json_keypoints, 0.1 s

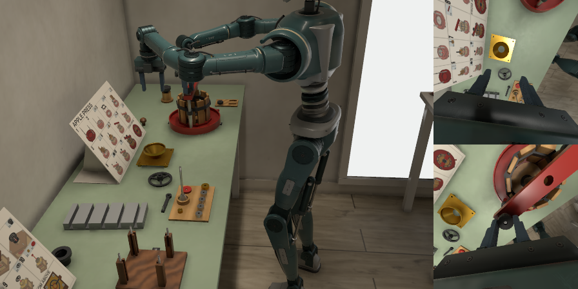R 532 55 229, 0 -1 -100, -17 -99 1, 31. L 539 302 332, 0 0 -100, -94 -35 0, 62. Base. Camera -395 1560 973, 40 -76 -51, -89 -45 -4
{"right": {"points": [532.5, 55.8, 348.7, 536.3, 80.0, 228.5, 527.8, 29.6, 229.0]}, "left": {"points": [539.4, 302.0, 451.7, 500.7, 287.9, 331.7, 577.6, 316.3, 331.6]}, "base": [0.0, 0.0, 0.000]}

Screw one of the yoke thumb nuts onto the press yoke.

{"right": {"points": [532.4, 55.7, 348.7, 537.5, 86.4, 228.5, 526.7, 23.2, 229.0]}}
